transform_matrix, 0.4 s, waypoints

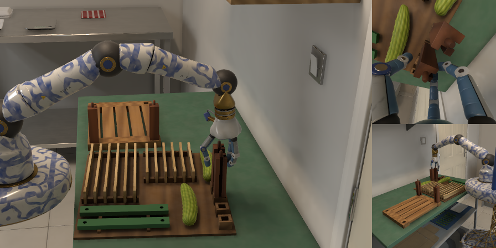R 692 -23 157, 9 0 -100, 99 -9 9, 39, tips 0 -56 146, 12 7 147, -12 7 147. Base. Camera 333 -1402 956, 15 89 -43, 99 -15 2
matrix: 0.089 0.992 0.088 0.692 0.996 -0.090 -0.002 -0.023 0.006 0.088 -0.996 0.157; gripper: 0.039; thumb: 0.000 -0.056 0.146; index: 0.012 0.007 0.147; middle: -0.012 0.007 0.147
base: 0.000 0.000 0.000

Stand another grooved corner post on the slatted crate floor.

matrix: 0.090 0.992 0.088 0.692 0.996 -0.090 -0.002 -0.023 0.006 0.088 -0.996 0.157; gripper: 0.024; thumb: 0.000 -0.036 0.146; index: 0.010 0.006 0.147; middle: -0.011 0.006 0.147
